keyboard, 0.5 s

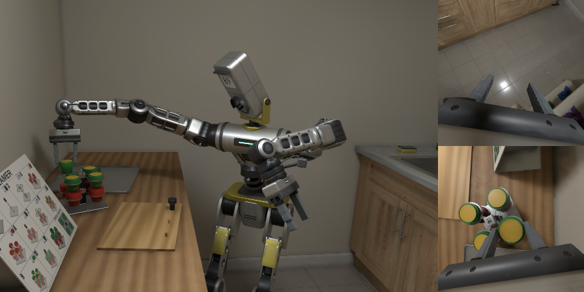R -571 430 1388, 11 94 -32, -94 0 -33, 54. L 230 428 927, 49 81 -32, -55 0 -83, 72. Base. Camera 607, 1 24 97, 100 -4 0

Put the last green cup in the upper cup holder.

R> f33 w2 x2
